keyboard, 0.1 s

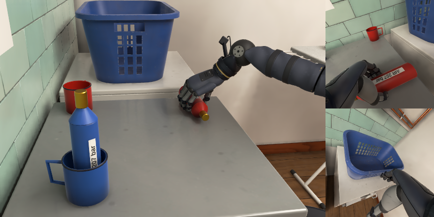R 168 31 1227, 0 100 0, -80 0 60, 96, tips 15 -12 123, 21 106 124, 4 106 125, -13 107 122, -28 104 102. L 106 381 927, -7 93 37, 98 0 18, 45, tips 15 -16 124, 20 -76 125, 4 -76 125, -12 -76 122, -27 -76 109. Camera 413, 1 40 92, 100 -1 0

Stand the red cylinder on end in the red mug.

L> a3 r4 w1 k2 e2 x15
